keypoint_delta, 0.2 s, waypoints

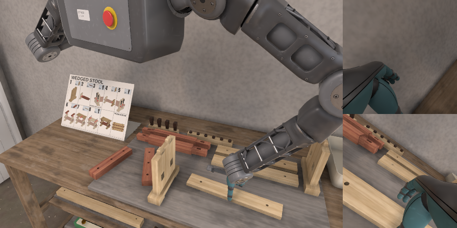R 231 670 624, 1 100 0, 45 -1 89, 70, tips 15 4 125, 24 89 126, 7 90 125, -10 40 66. L -155 288 1192, 0 100 0, -63 0 -78, 96, tips 15 12 123, 21 -106 124, 4 -106 125, -13 -107 122. Base. Camera 721, 0 49 87, 100 0 0

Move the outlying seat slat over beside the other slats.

R500514500502500504498500496t500500500i500500500m500500501r500500500 L500500500 B500500500
